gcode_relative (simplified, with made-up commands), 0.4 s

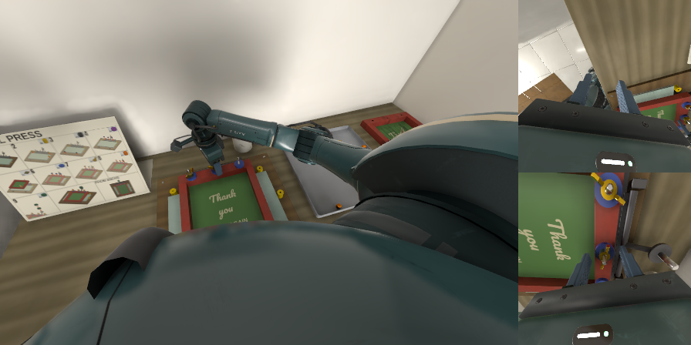R 503 -102 890, 0 -1 -100, 100 7 0, 51. L 318 351 1036, -1 0 -100, 71 -71 -1, 45. Base. Head -31 53. Camera 93 -38 1365, 52 -31 -80, -51 -86 0

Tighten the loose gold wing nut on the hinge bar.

T1 G91 G1 X1.0 Y0.8 Z0.6 A0.1 B0.4 C47.0 S50.7
